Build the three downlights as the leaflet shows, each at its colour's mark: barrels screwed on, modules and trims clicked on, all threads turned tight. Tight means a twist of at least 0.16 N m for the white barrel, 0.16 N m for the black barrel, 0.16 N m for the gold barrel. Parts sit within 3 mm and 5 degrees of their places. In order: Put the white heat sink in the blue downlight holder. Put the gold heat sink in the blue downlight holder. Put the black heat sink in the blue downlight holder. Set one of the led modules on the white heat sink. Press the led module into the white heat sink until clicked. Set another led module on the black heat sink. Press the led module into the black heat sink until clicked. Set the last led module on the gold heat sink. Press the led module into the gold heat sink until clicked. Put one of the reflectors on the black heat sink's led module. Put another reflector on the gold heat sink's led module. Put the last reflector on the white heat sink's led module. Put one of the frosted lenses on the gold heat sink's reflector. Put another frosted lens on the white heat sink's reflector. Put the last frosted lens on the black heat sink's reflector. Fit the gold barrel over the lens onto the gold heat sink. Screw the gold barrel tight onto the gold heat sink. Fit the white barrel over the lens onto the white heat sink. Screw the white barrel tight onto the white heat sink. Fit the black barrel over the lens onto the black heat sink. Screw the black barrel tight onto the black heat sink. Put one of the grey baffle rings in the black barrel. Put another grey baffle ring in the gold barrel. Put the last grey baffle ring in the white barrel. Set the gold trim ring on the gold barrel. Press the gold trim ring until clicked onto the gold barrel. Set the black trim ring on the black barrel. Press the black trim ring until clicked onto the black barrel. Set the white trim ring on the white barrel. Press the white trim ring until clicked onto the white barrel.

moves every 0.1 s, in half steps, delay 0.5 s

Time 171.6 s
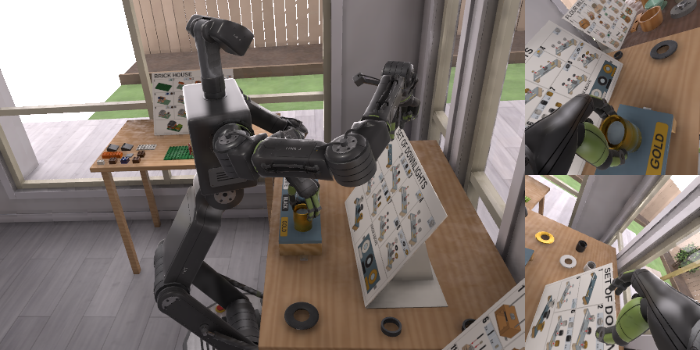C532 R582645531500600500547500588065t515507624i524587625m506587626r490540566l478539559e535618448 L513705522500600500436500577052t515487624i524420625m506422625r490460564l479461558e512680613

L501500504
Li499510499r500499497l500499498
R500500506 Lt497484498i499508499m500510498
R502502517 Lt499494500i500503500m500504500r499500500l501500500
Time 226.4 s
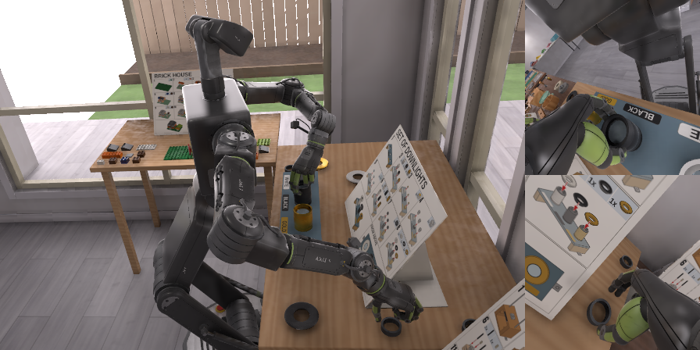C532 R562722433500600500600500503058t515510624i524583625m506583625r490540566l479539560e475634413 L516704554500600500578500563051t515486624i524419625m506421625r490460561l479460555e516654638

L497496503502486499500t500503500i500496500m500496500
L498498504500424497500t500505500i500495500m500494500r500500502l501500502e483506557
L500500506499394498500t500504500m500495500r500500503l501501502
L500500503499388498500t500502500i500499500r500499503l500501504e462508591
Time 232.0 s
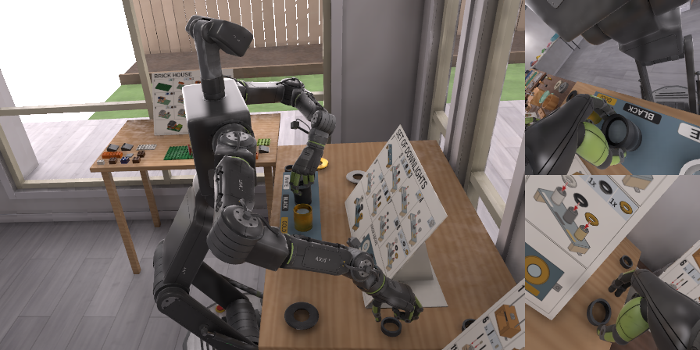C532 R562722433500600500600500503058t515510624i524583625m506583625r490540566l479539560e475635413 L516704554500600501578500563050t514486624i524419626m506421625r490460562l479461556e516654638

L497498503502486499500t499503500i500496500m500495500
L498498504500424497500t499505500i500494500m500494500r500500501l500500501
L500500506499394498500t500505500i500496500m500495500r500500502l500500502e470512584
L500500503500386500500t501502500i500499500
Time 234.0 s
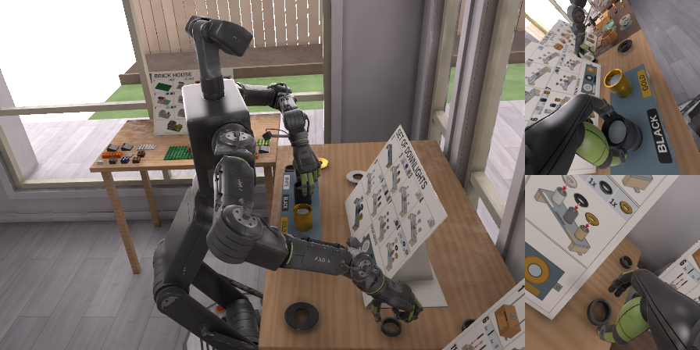C532 R562722433500600500600500503058t515510624i524583625m506583625r490540566l479539560e475634413 L516704554500600501489499599053t515488625i524419626m506420625r490460566l478460559e503659653

L496496501498614501500r500500497l500500498
L496496501498612501500t501480497m500511498r500500497l500500498e550482404
L497496500501610502500t500488498i500507499m500506499r500500499
L498496501500606500500t500497500i500501500m500501500r500500501l500500501e536468410
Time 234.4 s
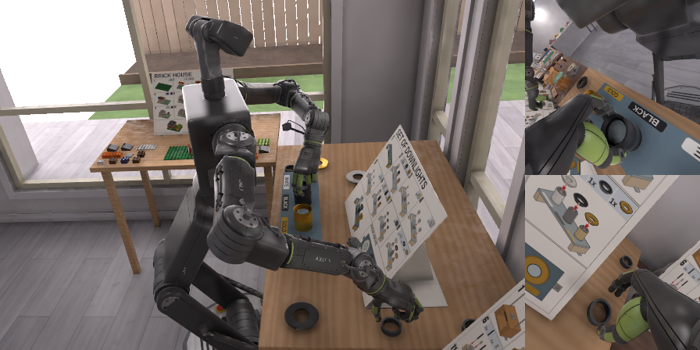C532 R562722433500600500600500503058t515510624i524583625m506583625r490540566l479539560e475634413 L516704554500600501561499579051t515485624i523418625m506421625r490460563l479460557e512657643

L498496501500570500500t500501500i500498500m500498500e526456441
L497496503502492499500t500503500i500495500m500496500r500500502
L497498503502428499500t500504500i500495500m500495500r500500501
L498500504499396498500
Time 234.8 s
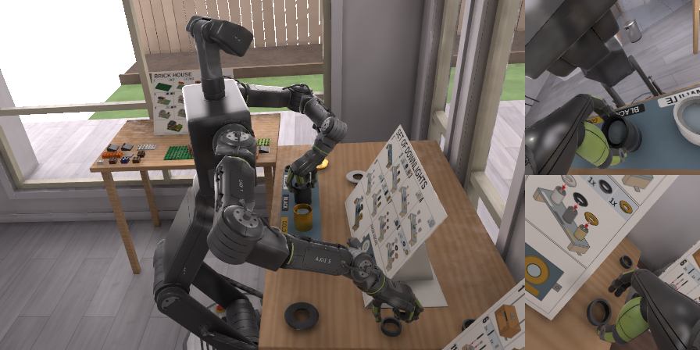C532 R562722433500600500600500503058t515510624i524583625m506583625r490540566l479539560e475634413 L516704554500600500600500507051t515486624i523419626m506422625r490460560l479460554e522654624

L498500504499388498500t500502500i499500500
L500500503499386498500t500501500i500501500m500499500r500500502l500500502
L500500500499386498500m500499500
L500500500499390498500e452492579
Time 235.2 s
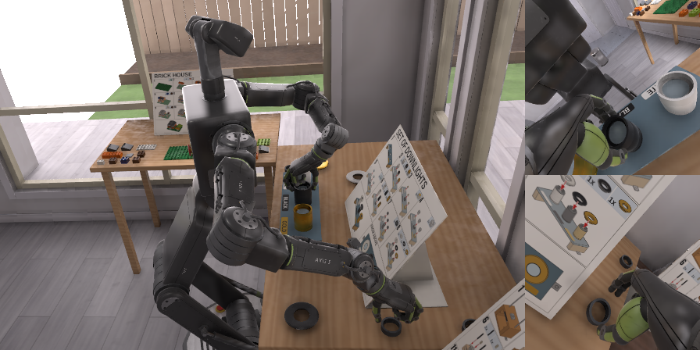C532 R562722433500600500600500503058t515510624i524583625m506583625r490540566l479539560e475635413 L515704554500600501600500502058t515489624i524415626m506418625r490460562l479460556e523650623

L498498501499396498500r500500502l500500502
L498498501497402497500
L498500501497406497500t500499500m500501500r500499502e459532535
L497498503499406498500t500495500i500504500m500505500e455582515
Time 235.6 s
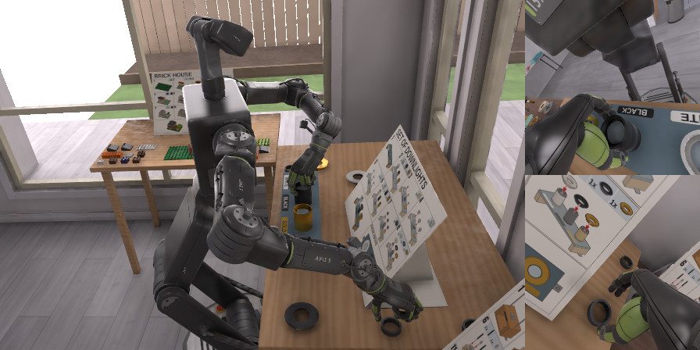C532 R562722433500600500600500503058t515510624i524583625m506583625r490540566l479539560e475635413 L516704554500600501566499575062t515492625i523415626m506415625r491461564l479460557e514653642

L498498504500404497500e464592494
L501498502499426496500t500496500i500504500m500505500
L500496500497464497500t500496500i500499500m501500500
L500498500i500501500m500502500
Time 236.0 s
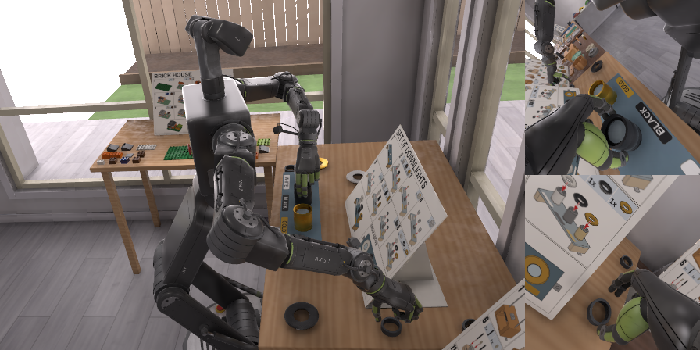C532 R562722433500600500600500503058t515510624i524583625m506583625r490540566l479539560e475634413 L516704554500600501499499600062t515492625i524415626m506415625r491460566l478460559e505653653

Lt501488499i499505500m500505499r499500497l501500498
Lt501481497i499510499m500509498
L496500501501526502500t502480497m500508498r500500497l501500497
L496500501501566502500t502478497i499511499m500510498r500500497
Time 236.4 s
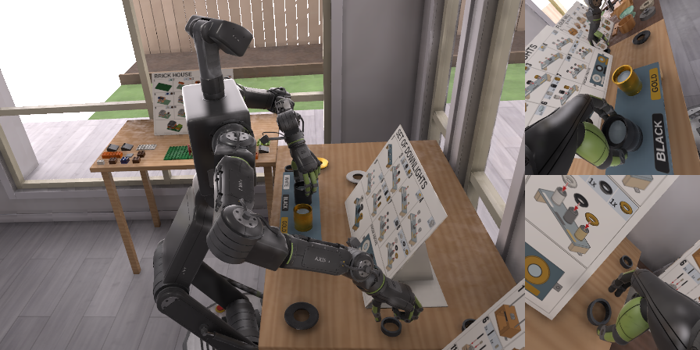C532 R562722433500600500600500503058t515510624i524583625m506583625r490540566l479539560e475634413 L516704554500600500451500587055t515488625i524418626m506420625r491460566l478460559e500666652

L496498501501590502500i499512499r500500497l500500498e527442503
L496498501500596503500r500500497l500500498
L496498501500596503500t501480496r500500497l500500498
L494498502498602501500
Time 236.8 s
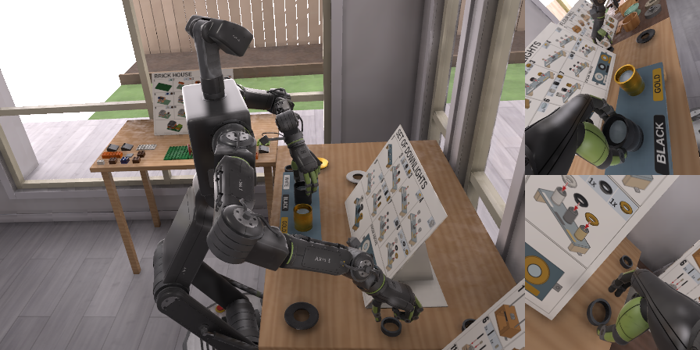C532 R562722433500600500600500503058t515510624i524583625m506583625r490540566l479539560e475634413 L516704554500600500457500590051t515486624i523419626m506422625r490460564l479460557e500665652

L494496502498608501500r500499497l500499498
L496496501500612503500
L496498501501612502500
L496498501500614500500r500499498l500499498e551480406
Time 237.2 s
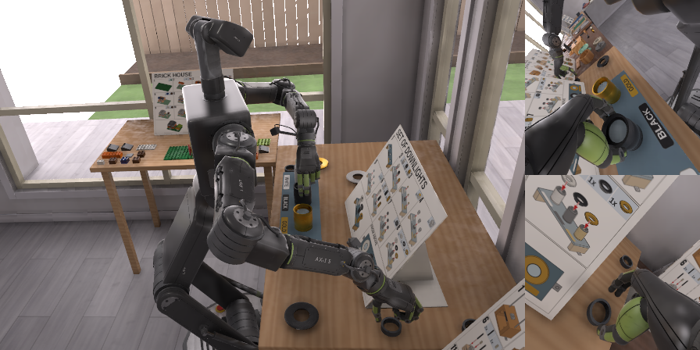C532 R562722433500600500600500503058t515510624i524583625m506583625r490540566l479539560e475635413 L516704554500600501523499597050t515485625i523418626m506422625r490460560l479460555e507656650

L497496503500612500500t501486498i500508499m500507499r500499499l500499499e545468408
L497496503500606500500t500496500i500502500m500502500r500500501l500500501
L498496501500582500500t500501500i500498500m500499500r500501501l500501501e526466430
L498498501502510499500t500503500i500496500m500496500e511466485
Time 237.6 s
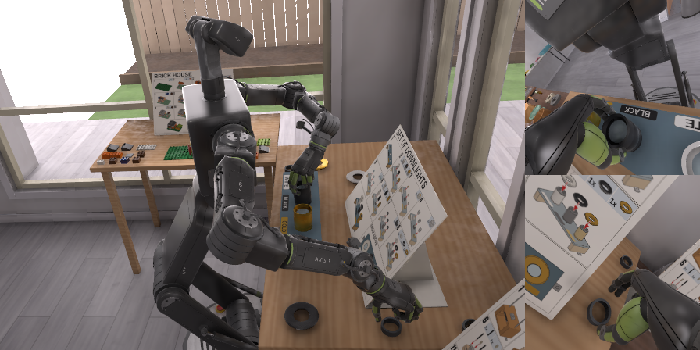C532 R562722433500600500600500503058t515510624i524583625m506583625r490540566l479539560e475635413 L516705554500600500586500551050t514485624i523419626m506422625r490459558l478459553e517656635

L497498503502438499500t500506500i500494500m500494500l500500501
L498500504500398500500m500494500r500500503l501501503
L500500506499388498500i500500499l501501504
L500500503499386498500t501501500i500502500m501499500r500500503l500500503
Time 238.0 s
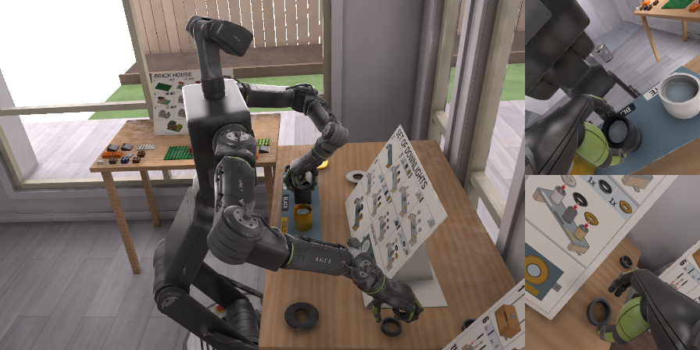C532 R562722433500600500600500503058t515510624i524583625m506583625r490540566l479539560e475634413 L515705554500600500598500479053t514487625i524418626m506421625r490459558l478459552e525650618

L499498498499386498500i500502500r500500502l500500503
L497498500499388498500t500499500r500500502e452496579
L498498501499392498500t500499500r500500502
L498498501497398497500r500500502l500500501
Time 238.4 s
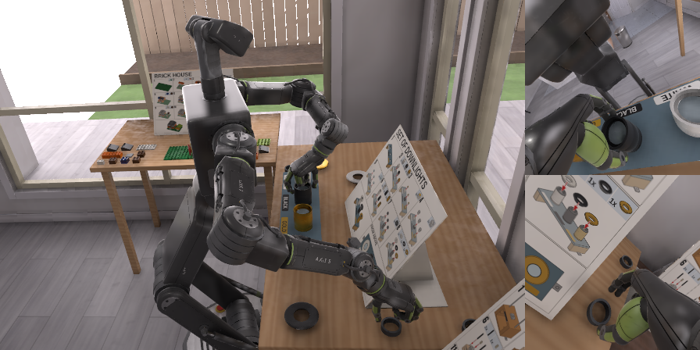C532 R562722433500600500600500503058t515510624i524583625m506583625r490540566l479539560e475634413 L516705555500600501593500538064t514492625i524413626m506414625r490460560l479460555e520650632

L498498501497404497500r500500502l500500501e459530538
L498498501499408498500t500495500i500504500m500505500r500500503l501501502e453584519
L500500503499404498500e457600500
L500498503497436497500i500504500m500505500
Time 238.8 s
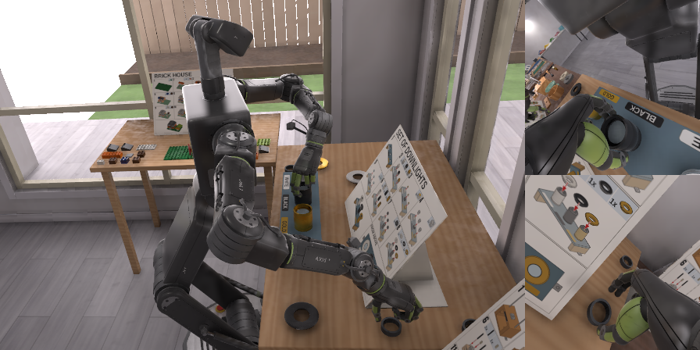C532 R562722433500600500600500503058t515510624i524583625m506583625r490540566l479539560e475634413 L516705555500600502537498593063t515492625i524415626m507415625r490460563l478460558e510650648

L497498500499512498500t500496500i500505500m500505500
L497498500500574500500t500501500m500505500
L498498501498594501500t500498500i500502500m500502500l500500499
L498498501498598501500t500489499i499505500m500505499r500500498l500500498
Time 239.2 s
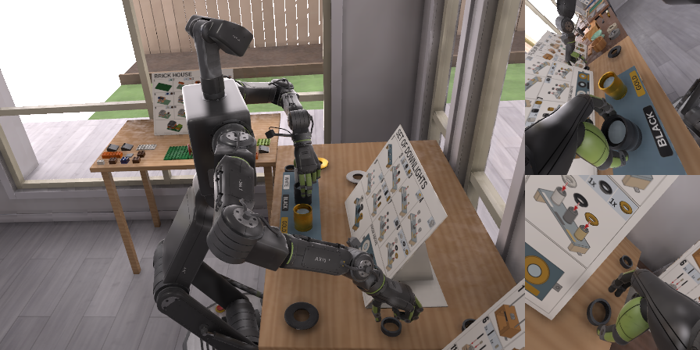C532 R562722433500600500600500503058t515510624i524583625m506583625r490540566l479539560e475634413 L516705555499600501468499595056t515489625i524417626m507418625r490460566l479461560e501663653

L496498501500604503500t501481497i499508499m500507498r500500497l500500497
L494496502500612503500t501480497i499510499m499509498
L494496502500614503500t501480497i499513498m500512497r500500497l501500497
L496496501498614501500m500512497r499500497
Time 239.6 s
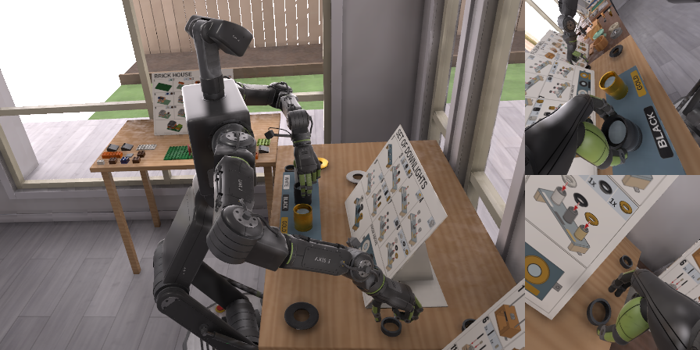C532 R562722433500600500600500503058t515510624i524583625m506583625r490540566l479539560e475634413 L516705554500600501501499600054t515488625i524419626m507421626r490460566l479461560e504659652

L497496500498612501500l501499498e552480407
L497496500501612502500t501484498i500509499m500508498r500500498l500500499
L496496501500606500500t500494500i500503500m500502500r501500500e536476410
L496496501500588500500t500501500i500498500m500498500r501500501l500501501e529458427
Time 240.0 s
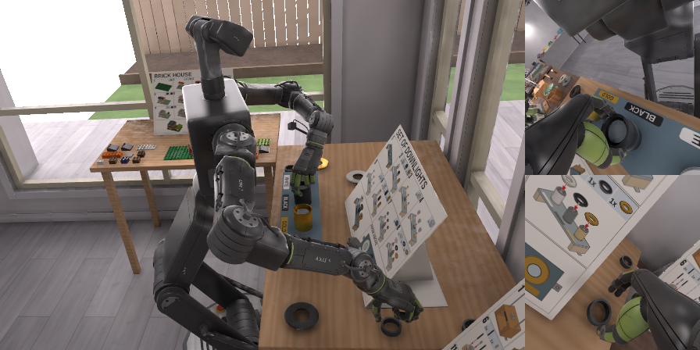C532 R562722433500600500600500503058t515510624i524583625m506583625r490540566l479539560e475634413 L516705554500600501572500569050t515485624i523419626m506421625r491460563l479461557e514657640

L497496503500518500500t500502500i499496500m500496500r500500502
L498498501502444499500t500504500i500494500m500495500l500500501
L498500504500402500500t500505500i500495500m500494500r499500502l500500502
L500500506499390498500i500499500m500496500l500500503
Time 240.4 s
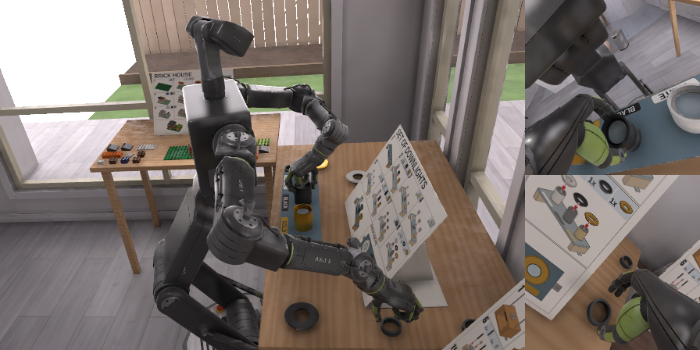C532 R562722433500600500600500503058t515510624i524583625m506583625r490540566l479539560e475635413 L516705554500600500600500494051t515487625i524420625m506422625r491460560l479461555e523653621

L500500503499386498500t500501500m500498500r500500502
L500498500499384498500r500500502e452500589
L497498500499388498500r500500502
L498500501499394498500l500499501
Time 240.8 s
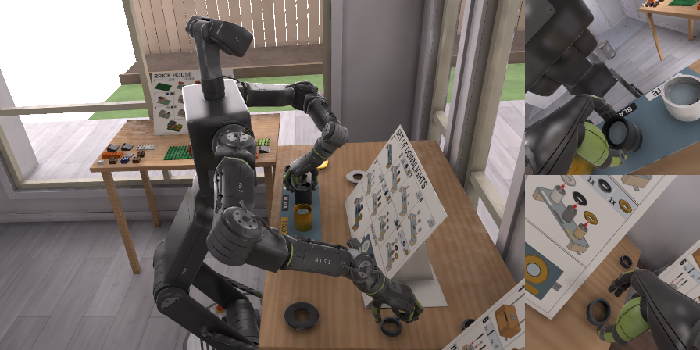C532 R562722433500600500600500503058t515510624i524583625m506583625r490540566l479539560e475635413 L515705554500600501599500516061t515491625i524414626m506416625r491460563l479461556e522651626

L498500501499400498500
L498498501499404498500e463516537
L498498501497406497500t500496500i500504500m500505500e456566519
L500500503499404496500e459590501
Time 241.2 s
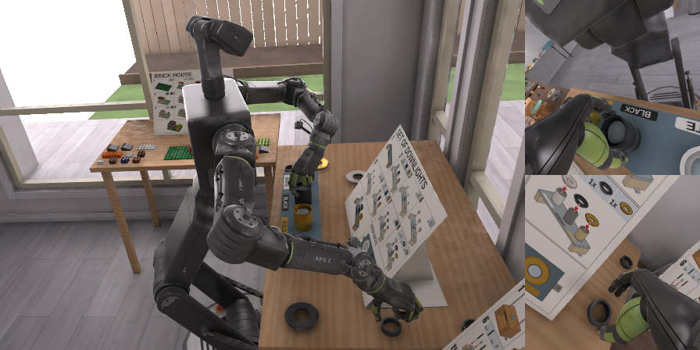C532 R562722433500600500600500503058t515510624i524583625m506583625r490540566l479539560e475634413 L516705554500600501555499584063t515492625i523415626m506414625r490460565l479461559e512652645

L500498503499432498500i500504500m500505500
L500496500499506498500t500497500i500505500m500505500
L497498500500570500500t500496500i501500500m500505500
L498498501501594502500t500498500i500501500m500501500
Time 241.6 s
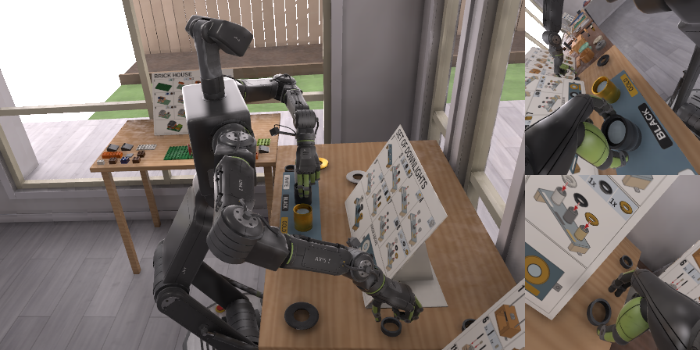C532 R562722433500600500600500503058t515510624i524583625m506583625r490540566l479539560e475635413 L515705554499600501487499599061t515491625i523415626m506415625r490460566l478461560e503657653

L496498501500596503500t500490499i500505500m500504499r500500498l500500498
L496498501498602501500t501483498i499510499m500508498r500500497l501500497
L496496501498610501500t501482497i499511499m500510498
L496496501500614503500t502480496i499513498m500512497r500500497l501499497
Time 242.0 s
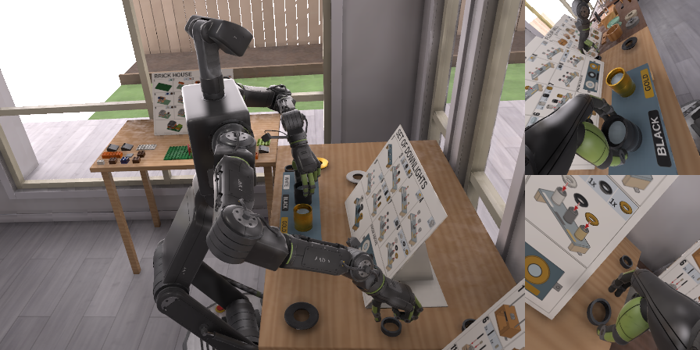C532 R562722433500600500600500503058t515510624i524583625m506583625r490540566l479539560e475634413 L516705554500600501483499598053t515488625i524419626m506421626r490460566l478461560e502661653

L496496501500614503500r500500497
L496496501498614501500l500500498e551484409
L496496501498612501500t501484498i499510499m500508498r500500498l500500498
L498496501500608500500t500493500i500503500m500503500r500500501l501500500e538476409
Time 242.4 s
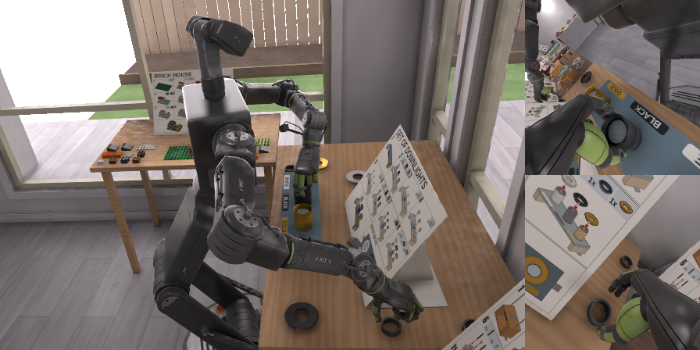C532 R562722433500600500600500503058t515510624i524583625m506583625r490540566l479539560e475634413 L516705554500600501554499584051t515485625i524419626m506421625r490460563l479461557e511657644

L497496500501592502500t499500500i500499500m500499500l500500501e533456422
L497496503502526499500t498502500i500497500m500496500
L498498504502454499500t498504500i500496500m500494500e493492532
L500500506500432500500t500505500i500495500m500493500r500500502l500500502
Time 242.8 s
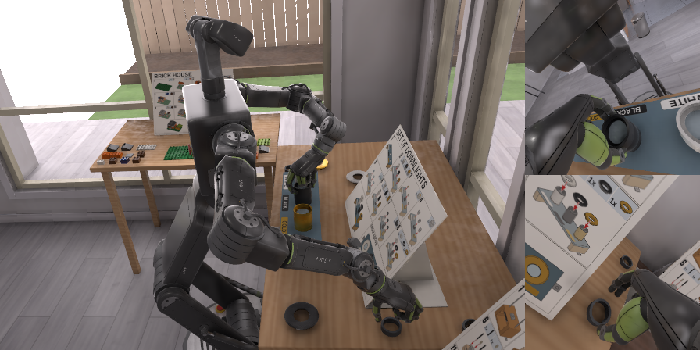C532 R562722433500600500600500503058t515510624i524583625m506583625r490540566l479539560e475634413 L516705554500600500599500516050t516486624i524420625m506422625r490460560l479460554e521655626

L498500504499446498500i500498500e483520541
L497498500499458498500t500501500m501498500r500500503
L499498498500462500500l500500502
L499498498500462500500r500500502
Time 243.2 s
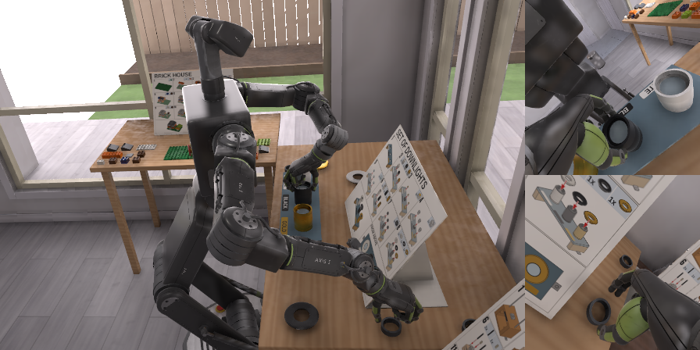C532 R562722433500600500600500503058t515510624i524583625m506583625r490540566l479539560e475634413 L515705554500600501600500494057t515489625i524416625m506418625r490460562l479460555e524650621

L498500501499460498500
L498500504499436498500l500501501e475498553
L498500504499406498500
L498500504499394498500
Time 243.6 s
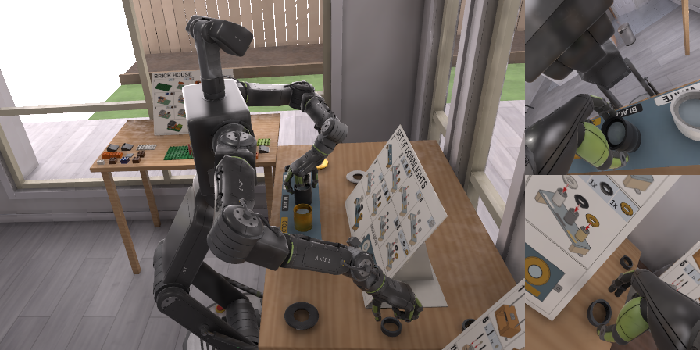C532 R562722433500600500600500503058t515510624i524583625m506583625r490540566l479539560e475635413 L516705554500600501596500529063t515492625i524414625m506414625r490460564l478460558e521653629

L498500504499394498500l501500500
L498498501500400497500
L497498500500406497500e466508537
L498500501499408498500t500496500i500505500m500505500e463546521
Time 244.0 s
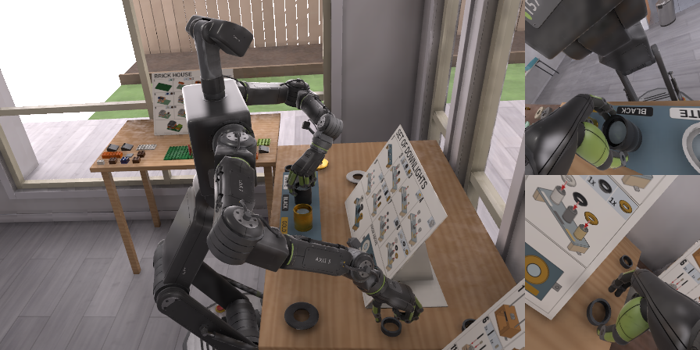C532 R562722433500600500600500503058t515510624i524583625m506583625r490540566l479539560e475634413 L516705554500600501571499570063t515492625i524414625m507414625r490460566l478461559e515653640

L500500503499406498500
L500498503499414498500t500496500i500505500m500505500
L500496503499448498500t500496500i500505500m500505500
L500498500499482498500t500501500i500500499m500505500
